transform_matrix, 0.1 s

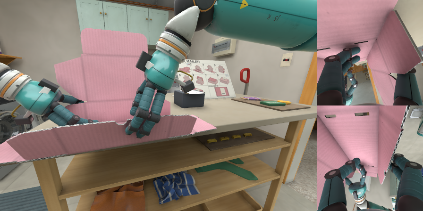R 446 -22 61, 21 46 -87, -97 -2 -24, 58, tips 0 -32 146, 12 44 147, -12 42 147. L 544 103 34, 34 -71 -62, 94 18 30, 47, tips 0 33 146, 12 -30 146, -12 -32 146. Base. Head -13 15. Camera 192 -20 152, 95 -21 -25, -22 -98 0
right matrix: 0.128 -0.970 0.207 0.446 -0.890 -0.020 0.456 -0.022 -0.438 -0.243 -0.865 0.061; gripper: 0.058; thumb: 0.000 -0.032 0.146; index: 0.012 0.044 0.147; middle: -0.012 0.042 0.147
left matrix: 0.097 0.937 0.335 0.544 0.678 0.185 -0.712 0.103 -0.729 0.296 -0.617 0.034; gripper: 0.047; thumb: 0.000 0.033 0.146; index: 0.012 -0.030 0.146; middle: -0.012 -0.032 0.146
base: 0.000 0.000 0.000
head: -0.219 0.253

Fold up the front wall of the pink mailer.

right matrix: 0.167 -0.966 0.199 0.442 -0.825 -0.026 0.565 -0.073 -0.541 -0.258 -0.801 0.050; gripper: 0.045; thumb: 0.000 -0.028 0.144; index: 0.012 0.034 0.146; middle: -0.012 0.031 0.146
left matrix: 0.098 0.935 0.340 0.543 0.693 0.180 -0.698 0.105 -0.714 0.304 -0.631 0.015; gripper: 0.056; thumb: 0.000 0.030 0.145; index: 0.012 -0.053 0.149; middle: -0.012 -0.032 0.147
